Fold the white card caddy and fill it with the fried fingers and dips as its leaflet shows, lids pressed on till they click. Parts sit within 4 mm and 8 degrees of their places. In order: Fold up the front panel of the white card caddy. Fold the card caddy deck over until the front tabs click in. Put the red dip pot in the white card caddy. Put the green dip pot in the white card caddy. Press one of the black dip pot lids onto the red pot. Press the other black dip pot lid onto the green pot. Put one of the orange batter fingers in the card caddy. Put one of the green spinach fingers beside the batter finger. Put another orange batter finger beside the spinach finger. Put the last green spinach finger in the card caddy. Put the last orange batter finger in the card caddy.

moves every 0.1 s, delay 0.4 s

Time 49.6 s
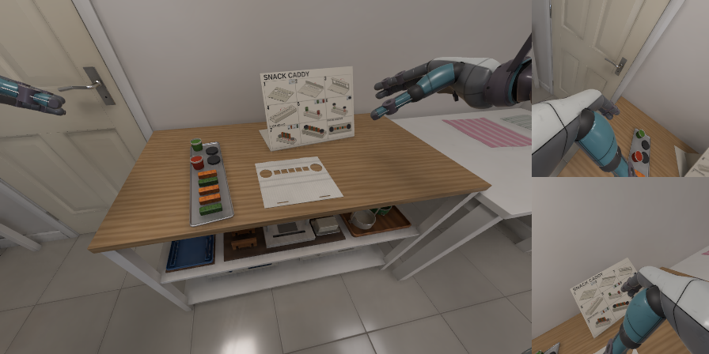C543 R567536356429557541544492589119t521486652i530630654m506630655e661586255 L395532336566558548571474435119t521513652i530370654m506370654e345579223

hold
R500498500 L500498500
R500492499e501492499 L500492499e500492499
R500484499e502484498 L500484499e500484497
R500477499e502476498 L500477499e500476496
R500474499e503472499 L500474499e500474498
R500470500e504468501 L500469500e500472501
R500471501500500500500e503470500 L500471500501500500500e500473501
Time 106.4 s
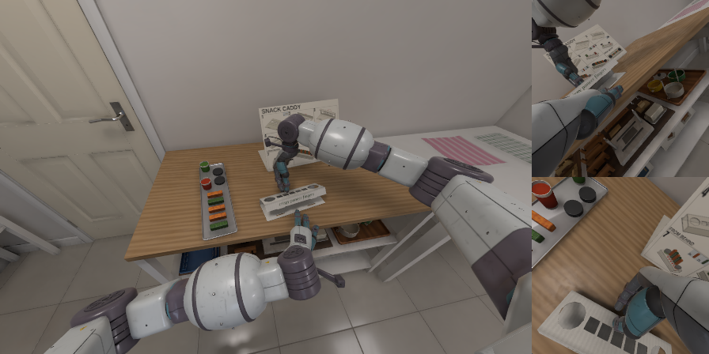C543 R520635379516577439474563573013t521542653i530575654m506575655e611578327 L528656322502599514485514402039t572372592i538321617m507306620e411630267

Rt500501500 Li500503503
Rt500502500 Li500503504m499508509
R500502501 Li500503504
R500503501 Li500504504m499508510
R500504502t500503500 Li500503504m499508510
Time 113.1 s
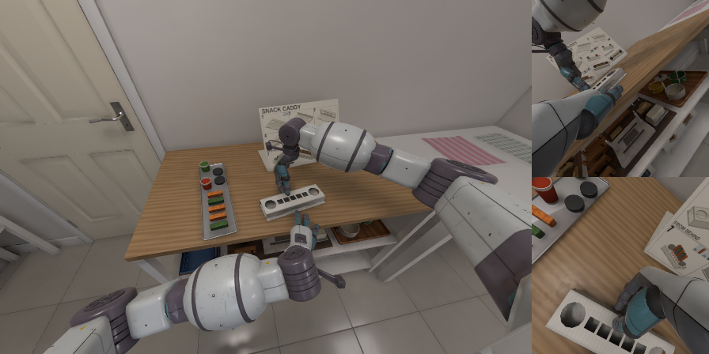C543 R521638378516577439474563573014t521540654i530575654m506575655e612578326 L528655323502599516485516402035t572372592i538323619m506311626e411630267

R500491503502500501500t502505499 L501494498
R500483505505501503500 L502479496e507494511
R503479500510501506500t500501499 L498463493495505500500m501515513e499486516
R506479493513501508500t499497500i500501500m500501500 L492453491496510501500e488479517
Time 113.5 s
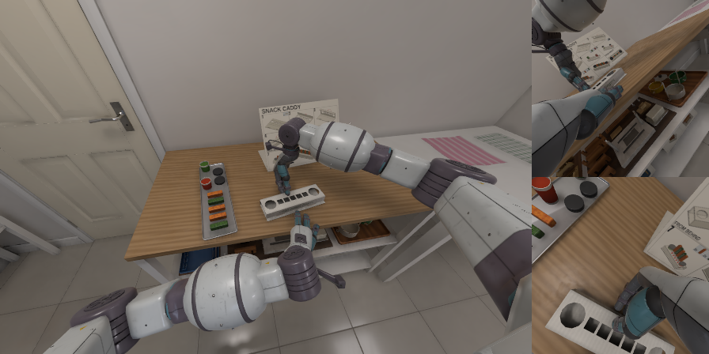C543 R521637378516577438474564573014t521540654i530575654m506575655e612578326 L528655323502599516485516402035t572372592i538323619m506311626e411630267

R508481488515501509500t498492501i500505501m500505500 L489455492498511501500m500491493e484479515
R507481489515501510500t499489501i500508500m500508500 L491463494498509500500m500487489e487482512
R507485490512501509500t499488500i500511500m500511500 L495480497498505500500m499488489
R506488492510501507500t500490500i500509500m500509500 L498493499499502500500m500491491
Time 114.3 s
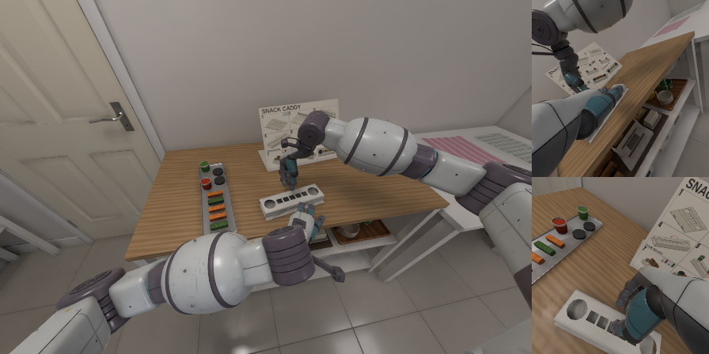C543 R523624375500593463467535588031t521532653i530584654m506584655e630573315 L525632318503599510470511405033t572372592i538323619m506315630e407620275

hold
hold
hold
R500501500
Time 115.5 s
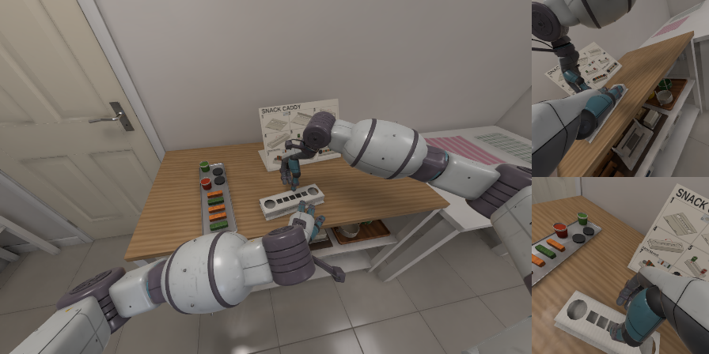C543 R524623374498594467467531589039t521528653i530588655m506588655e634572312 L525632318503599510470511405036t572372592i538323619m507310626e407620275

Lt428592529m503551446
Lt441556507
Lt474524497m500503491
Lt488510497m500500494
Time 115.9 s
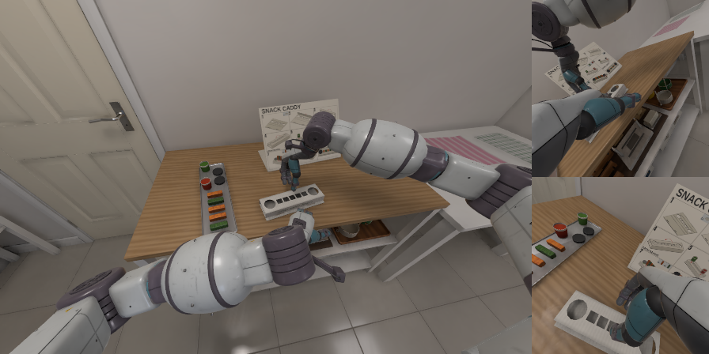C543 R524623374498594467467531589039t521528653i530588655m506588655e634572312 L525632318503599510470511405028t598420624i527347641m505395652e407620275

hold
hold
hold
R509497499502502504500 L491499506500497498500t499494501i499508502
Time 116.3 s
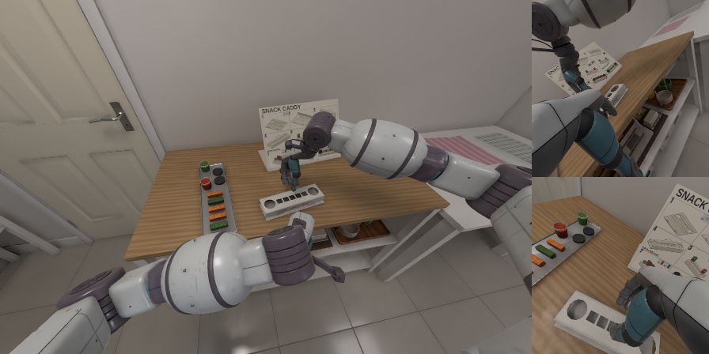C543 R524623374498594467467531589039t521528653i530588655m506588655e634572312 L525632318503599510470511405081t527510653i522370652m508446598e407620275

R519494498504504507500t500496500i500504500m500504500 L480498512501493495500t500491501i500512502
R530491496506507511500t500493500i500507500m500507500 L468497518502488492500t500488501i500514502
R534490494507508513500t500490500i500510500m500510500 L461496521502485490500t500489500i500512500e468503472
R538490493508509515500t500489500i500511500m500511500 L456496525503484489500t500489500i500511500e466501470
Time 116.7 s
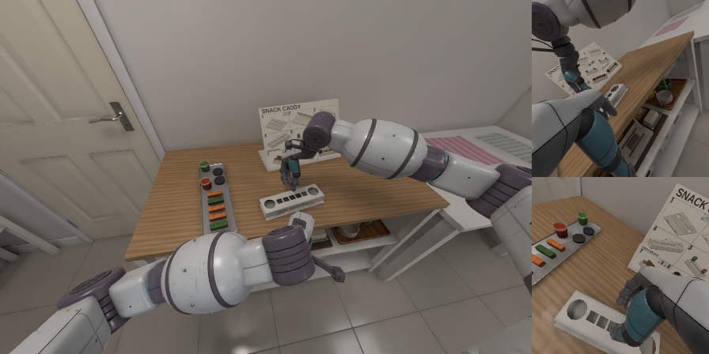C543 R524623374498594467467531589039t521528653i530588655m506588655e634572312 L525632318503599510470511405086t522514652i522370652m508446593e407620275

R539491492508509515500t500488500i500511500m500511500 L454496526503483488500t500489500i500511500e468501469
R540495490507509516500t500488500i500511500m500511500 L454498526503483488500t500489500i500510500e472503468
R541497488506509517500t500488500i500511500m500511500 L454497527503483489500t500489500i500511500e476502469
R542502485504509517500t500489500i500511500m500511500 L455497527503483489500t500489500i500505500e479501471
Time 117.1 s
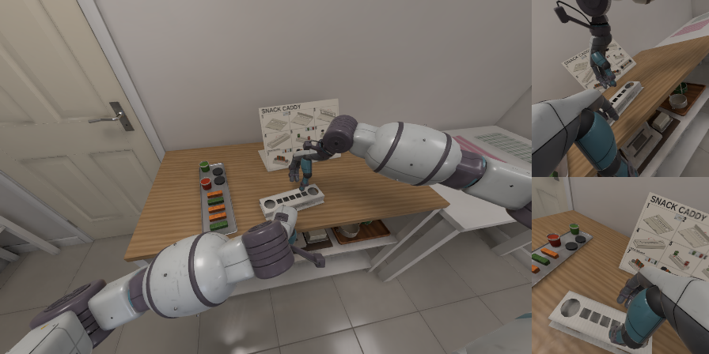C543 R533620373483595475471520594052t521522653i530594655m506595655e647567299 L514631325511599513486514402066t522502653i522385655m508446593e397622267

R543505482502509517500t500489500i500511500m500511500 L455496526503482489500t500496500i500505500e482501473
R542511478500508518500t500489500i500511500m500511500 L454497526504482489500t500497500e485502475
R540513478499507517500t500489499m500511499 L457497525504484489500m500500499
R529511484499505512500t500489498i500507499m500511499 L470499518502489493500t500490499i501510499m500500497
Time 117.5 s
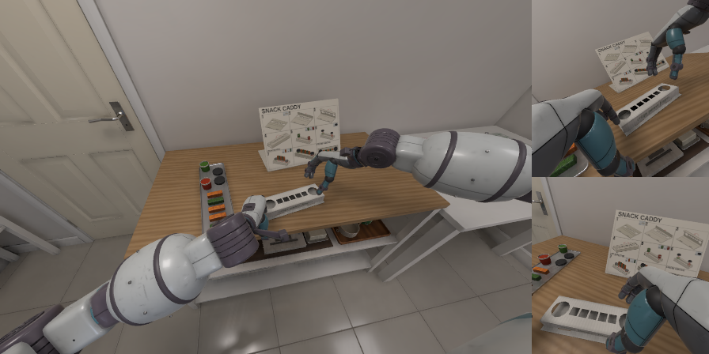C543 R548617370461591488480504598080t521508653i530608655m506608655e663551278 L496629336524595520512518402046t522488653i522399655m508446593e385622254

R515506492499503507500i500507499m500508500 L484499510501493496500t500498500i499500500m501500500
R506504496499501504500i500506499 L493500505m500500501
R505504497499501503500 L494500504501497499500
R507503497e501501495 L494499504501497499500i500498500
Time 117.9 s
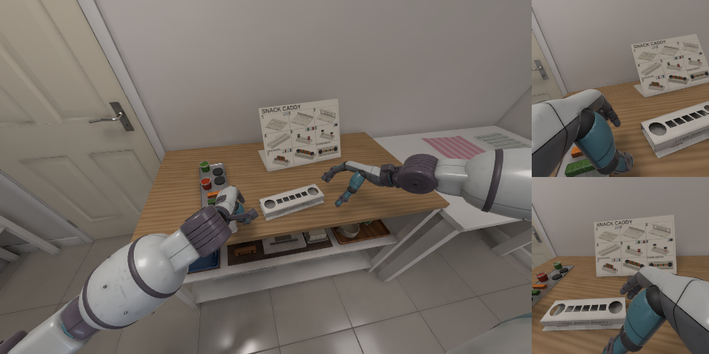C543 R564620362439579495491499600108t521494653i530622655m506622655e670532261 L477627347533589531537518409038t522483653i522403655m508446593e378622244

R507502496500501502500e503507491 L494500503501497498500
R507501496500501502500e504511489 L494500504501497498500
R505502496499501502500e505512488 L493500504
R504503497499501503500e504510489 L493499504500498499500
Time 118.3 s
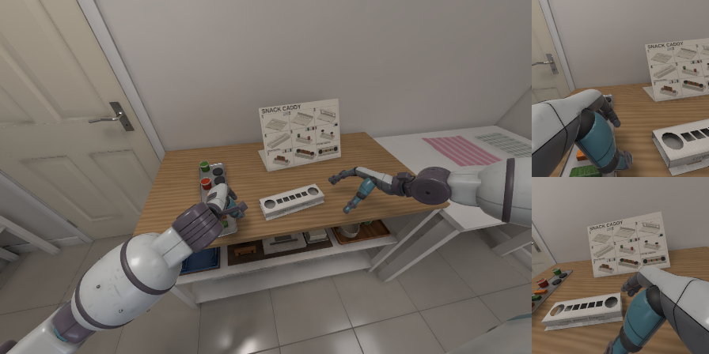C543 R568622359433574497494499600119t521486652i530630654m506630655e670527258 L472627350534588534544517412035t522480653i521404655m508446593e378623241

R504503496e503508490 L493499504500497498500
R506503496500501502500e502507491 L493499505501497498500
R506503496500501502500e502507491 L493500504501497498500
R507502497500501503500e502506491 L492499505501497498500
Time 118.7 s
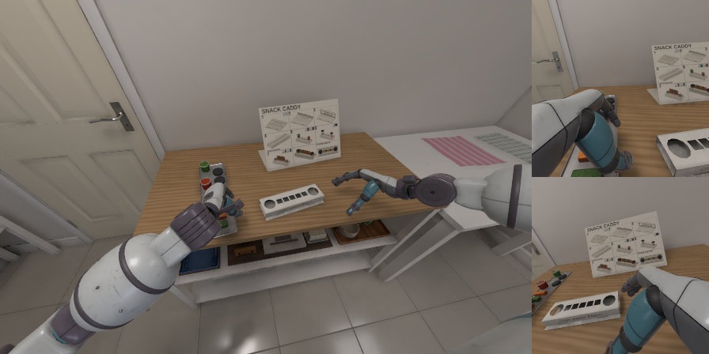C543 R571622358431573498496499600119t521486652i530628654m506630655e671531254 L470627352535586536548517414036t522481653i521403655m508446593e377623240

R508503496500501503500 L487500507501495497500
R509503495500501504500 L482499511501493496500
R509504494499501504500 L479499512501492495500e498500496
R508503494499502504500 L479498513501492494500e497500496
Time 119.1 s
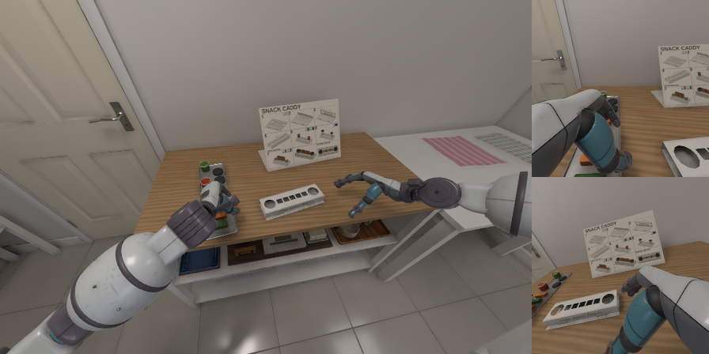C543 R573623356429570498497499600119t521486652i530628654m506630655e672534250 L467626353536585538552516416036t522481653i521403655m508446593e377623239

R506503495500501503500 L471497517502489493500e498501494
L463497522502486491500e501504494
L457498527503484489500e503504496
L457500530503484489500e505505499
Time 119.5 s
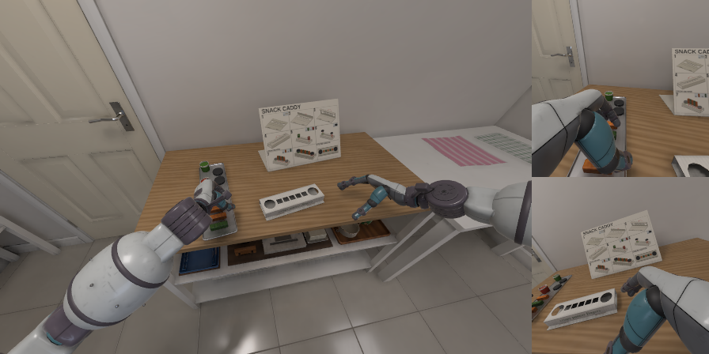C543 R576624355425566499499500600119t521486652i530628654m506630655e673538245 L460626357537583542560514421036t522481653i521403655m508446593e376624237

L461502533503486491500e507504505
L467503535502489494500e509503511
L477506534501493496500e510502514
L484507532501495498500e509500515
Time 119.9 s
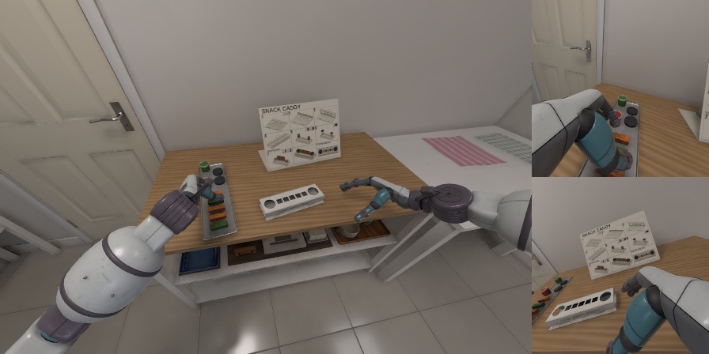C543 R578625353423564500499500600119t521486652i530628654m506630655e674541241 L447625366539577551574507433036t522481653i521403655m508446593e376624236

L491507521
L497503509
hold
hold
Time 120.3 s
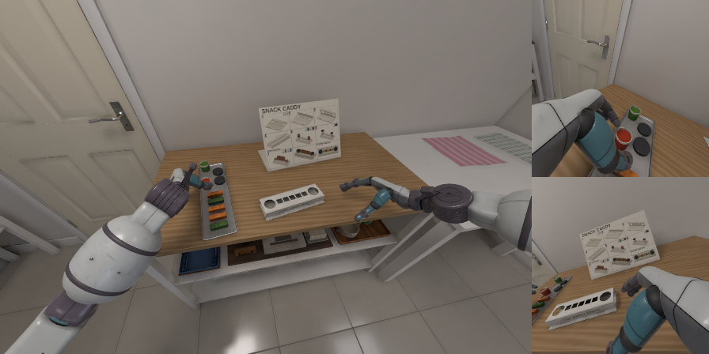C543 R578625353424564500499500600119t521486652i530628654m506630655e674541241 L433626380538571559584500445036t522481653i521403655m508446593e379625239

hold
hold
hold
hold
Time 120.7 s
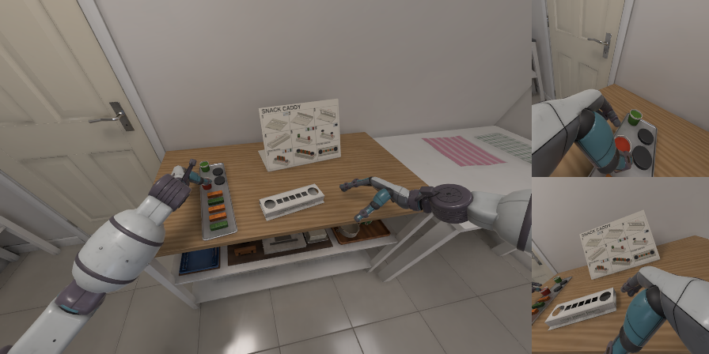C543 R578625353423564500499500600119t521486652i530628654m506630655e674541241 L430628386537571560585500447036t522481653i521403655m508446593e381625242

hold
hold
hold
hold
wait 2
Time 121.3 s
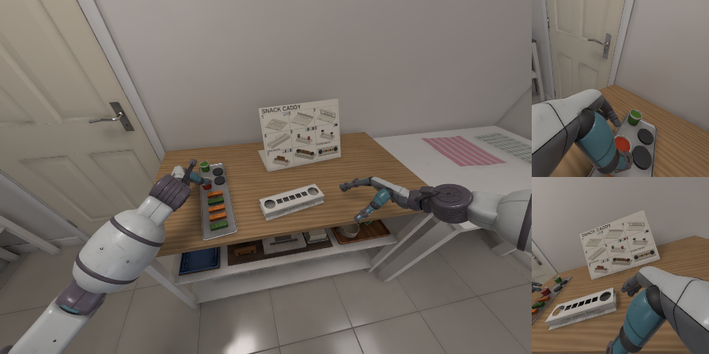C543 R578625353423564500499500600119t521486652i530628654m506630655e674541241 L430628385537571560585500448036t522481653i521403655m508446593e381625242

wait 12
L500506500
L500512500
L501515502
L503513504
L503509504
hold
L500500500
Lt500498500i500502500
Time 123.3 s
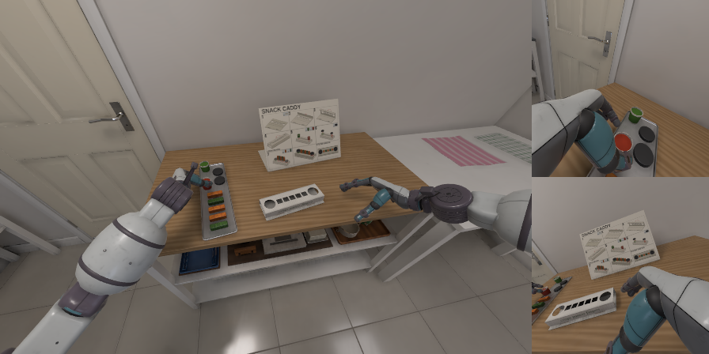C543 R578625353423564500499500600119t521486652i530628654m506630655e674541242 L431631386537571560585500447036t522481653i521403655m508446593e382627241

Lt500495500i500505500
Lt500491500i501508500
Lt500489500i501510500
Lt500499500i500501500
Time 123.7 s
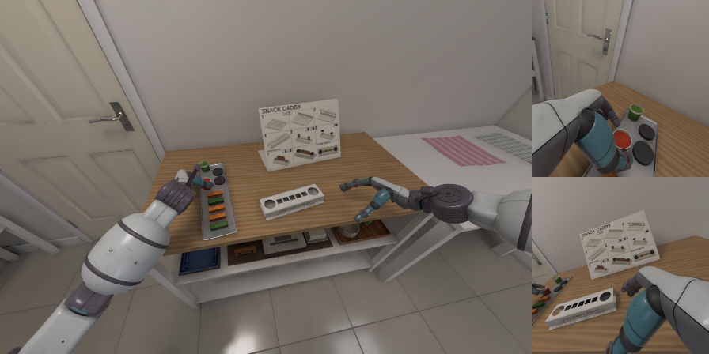C543 R578625353423564500499500600119t521486652i530628654m506630655e674541241 L431634387537571560585500448036t522481653i521403655m508446593e383627241

Lt500497499i500504499m500500498
Lt501494499i501507499m500501496
Lt500491499i501510499
Lm500500496
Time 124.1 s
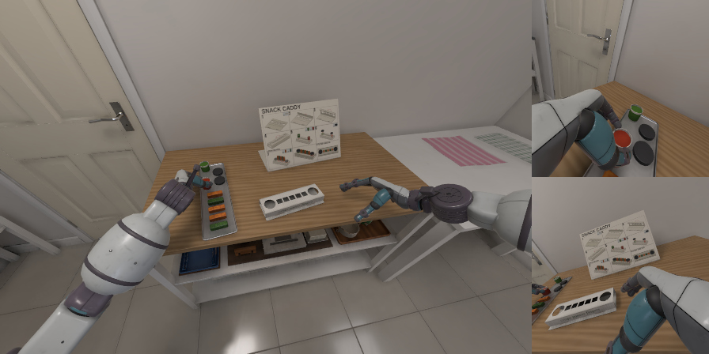C543 R578625353423564500499500600119t521486652i530628654m506630655e674541241 L431634387537571560585500448024t522472653i522411655m508446593e383627241

Lt500491499i501509499m500500496
Li501509498m500500496
Lm500500496
Lt501491498m500500496
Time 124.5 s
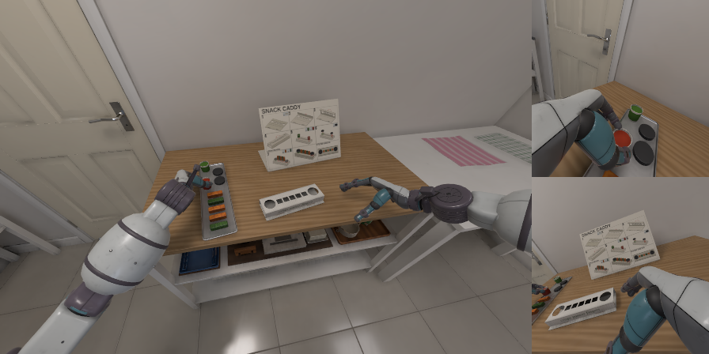C543 R578625353423564500499500600119t521486652i530628654m506630655e674541241 L431634387537571560585500448022t522472653i522412655m508446589e383627241

hold
Lm500500496
hold
hold
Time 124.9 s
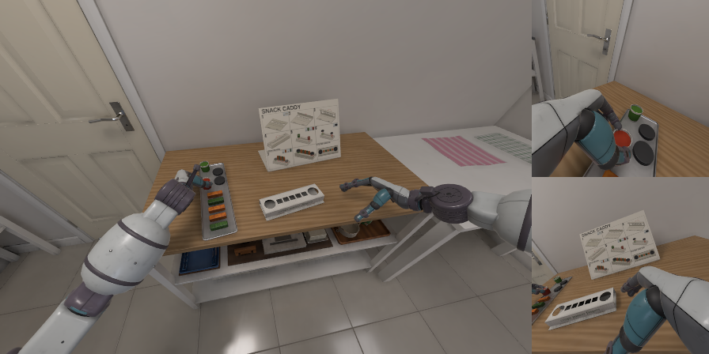C543 R578625353423564500499500600119t521486652i530628654m506630655e674541241 L431634387537571560585500448022t521472653i522413654m508446584e383627241

L500486500m500498498e496495505
L502472500e494491510
L508460500e497490516
L519461498e504493520
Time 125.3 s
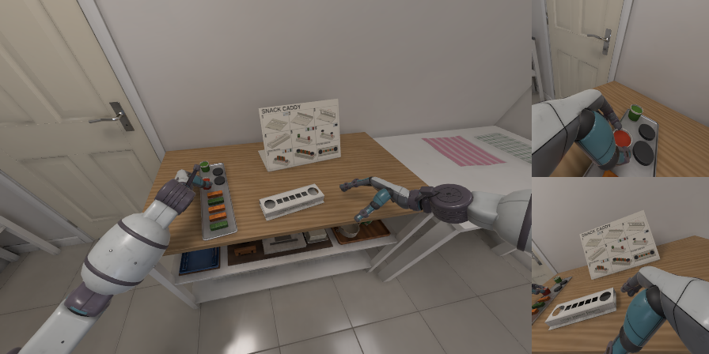C543 R578625353423564500499500600119t521486652i530628654m506630655e674541241 L431634387537571560585500448022t522472653i522413654m508446580e383627241

L537473497e516500522
L551488496e526508522
L559499495e533513521
L560500495e536513521
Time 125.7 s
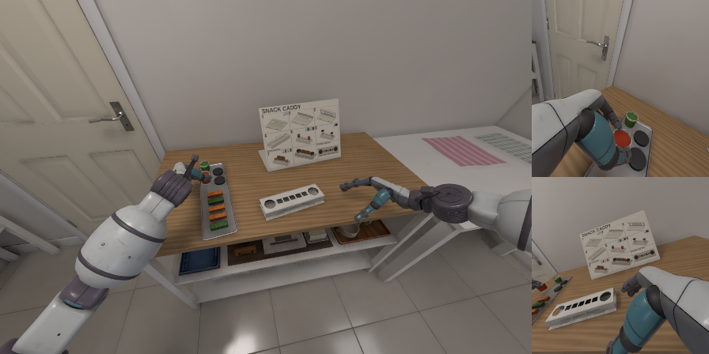C543 R578625353424564500499500600119t521486652i530628654m506630655e674541241 L433622386537570560585500448023t522472653i522413654m508444579e382625244

L560499495e537511520
L560500494e538509520
L560500494e539508519
L560500494e540508519
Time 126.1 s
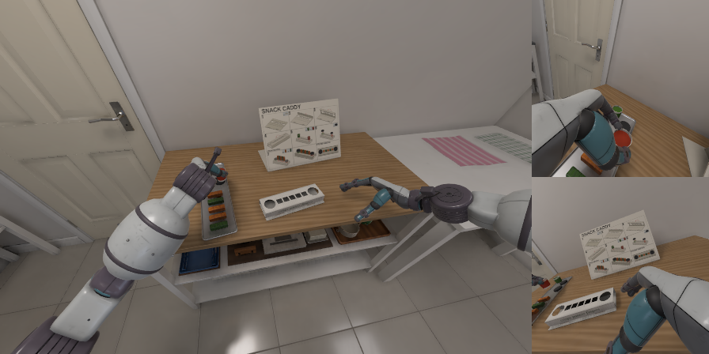C543 R578625353423564500499500600119t521486652i530628654m506630655e674541241 L454617384537571560585500448023t522472653i522413654m508444579e391627253

L560500495e541506518
L560500495e542505517
L560500495e543503516
L559501494e544503515
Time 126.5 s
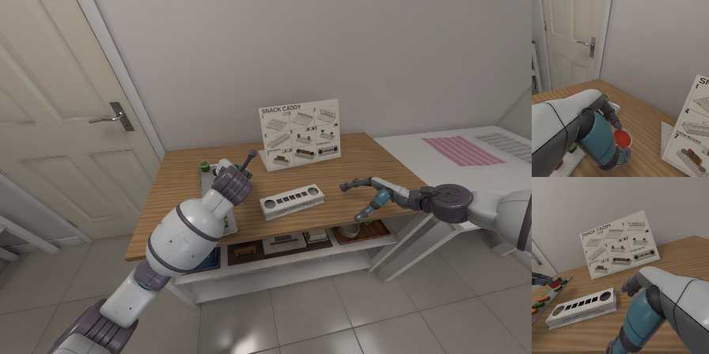C543 R578625353423564500499500600119t521486652i530628654m506630655e674541242 L478617382537571560585500448023t522472653i522413654m508444579e406631261

L559500494e544501514
L559500494500501500500e544499513
L560499494e537491519
L560500494e526478530
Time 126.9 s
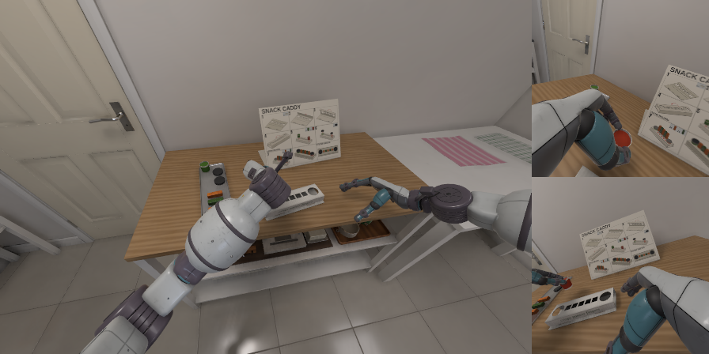C543 R578625353424564500499500600119t521486652i530628654m506630655e674541242 L503617380537571560585500448023t522472653i522413654m508444579e424633268

L558502495e518467539
L553506496e515463539
L539515496e508469531
L523521497e500476521
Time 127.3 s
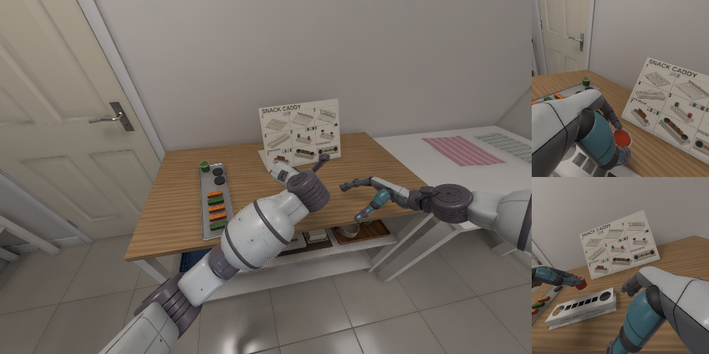C543 R578625353424564500499500600119t521486652i530628654m506630655e674541242 L527617378537571560585500447023t522472653i522413654m508444579e441632275

L509517498e497487511
hold
hold
hold
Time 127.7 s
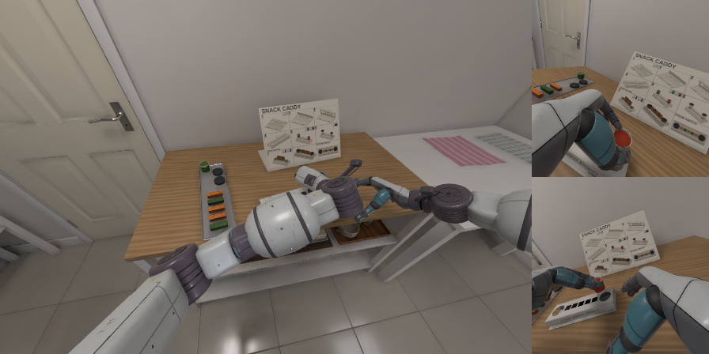C543 R578625353423564500499500600119t521486652i530628654m506630655e673541241 L546621376537570561585501448023t522472653i522413654m508444579e448618289

L500500500
hold
hold
hold
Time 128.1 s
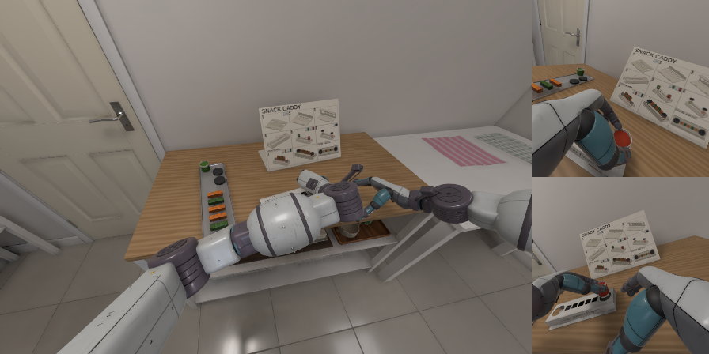C543 R578625353423564500499500600119t521486652i530628654m506630655e674541241 L548624376537571560585500447023t522472653i522413654m508444579e447615292

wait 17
L499502499e498497503
L499504499e495494505
L499507499e494493505
L499510500e494493505
L499514500e493490507
L499515500e493488508
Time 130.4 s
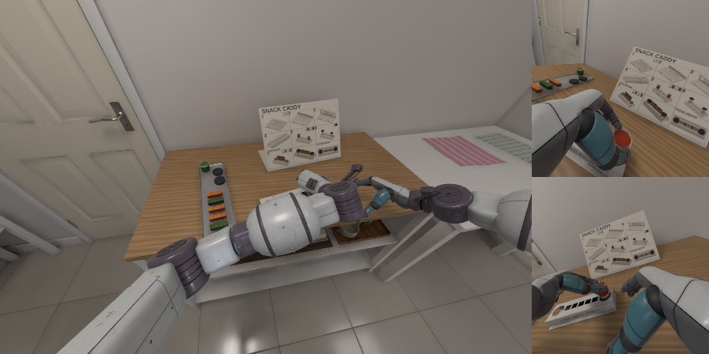C543 R578625353423564500499500600119t521486652i530628654m506630655e674541241 L548624375537571560585500447023t522472653i522413654m508444579e446615292

L499516500e495493504
L499516500e498500500
L500510499
hold
